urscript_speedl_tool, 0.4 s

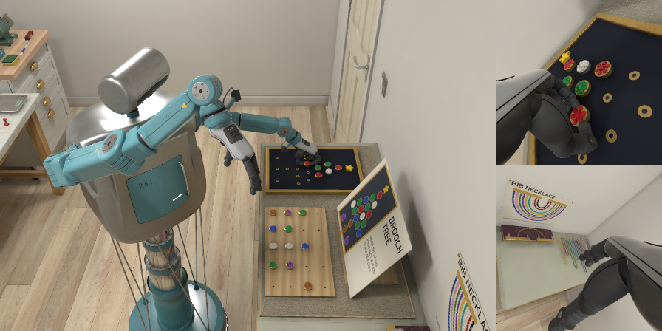R -36 766 852, 0 100 0, 61 0 -79, 96, tips 15 -12 123, 21 106 124, 4 106 125. L 223 1362 1569, 0 100 0, -100 0 3, 14, tips 18 -26 107, 18 -66 108, 7 -45 63. Base. Camera 1386, -2 65 76, 100 3 0

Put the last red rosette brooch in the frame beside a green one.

speedl(in_tool([0.000, 0.000, 0.000, 0.00, 0.00, 0.00]), a=5) # right
rq_move(0) # right
set_thumb([0.000, 0.000, 0.000]) # right
set_index([0.000, 0.000, 0.000]) # right
set_middle([0.000, 0.000, 0.000]) # right
speedl(in_tool([0.000, -0.001, 0.003, 0.00, 0.00, 0.00]), a=5) # left
rq_move(255) # left
set_thumb([-0.001, 0.003, 0.001]) # left
set_index([-0.002, -0.005, 0.001]) # left
set_middle([0.000, 0.000, 0.000]) # left
set_base([0.000, 0.000, 0.000])
